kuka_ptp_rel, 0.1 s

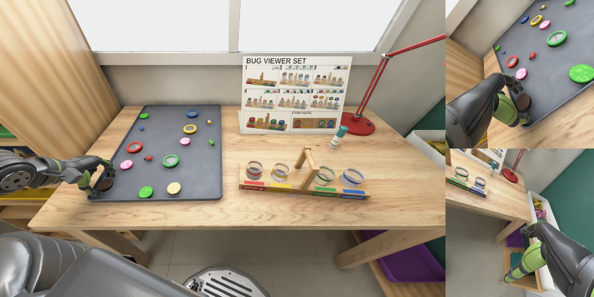R joints -36 58 99 132 94 -115 16, 194 -466 919, 0 0 -100, 99 -14 0, 96, tips 15 -12 123, 21 106 124, 4 106 125, -13 107 122, -28 104 102. L joints 98 134 -98 138 71 -57 22, 232 470 765, 1 0 -100, -97 -25 -1, 52, tips 15 -13 124, 24 -81 125, 6 -80 125, -10 -40 66, -21 -39 59. Torso joints 220. Base. Head 20 45. Camera 94 28 1192, 67 24 -70, 34 -94 0

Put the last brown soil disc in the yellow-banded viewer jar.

L: PTP_REL {A1 0.00, A2 -0.01, A3 -0.16, A4 0.03, A5 -0.17, A6 0.08, A7 0.10}
L: GRIP(52.3)
